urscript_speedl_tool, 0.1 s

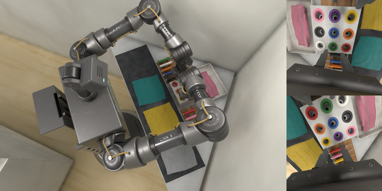R 196 1027 369, 8 100 2, 97 -8 21, 40. L 167 1028 499, 8 100 2, -97 8 -21, 40. Base. Camera 1969, -5 93 35, 100 6 0

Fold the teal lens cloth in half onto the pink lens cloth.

speedl(in_tool([-0.029, -0.172, -0.002, 0.19, 0.01, 0.27]), a=5) # right
rq_move(162) # right
speedl(in_tool([0.039, 0.144, -0.008, -0.12, 0.03, 0.22]), a=5) # left
rq_move(162) # left
set_base([0.000, 0.000, 0.00])
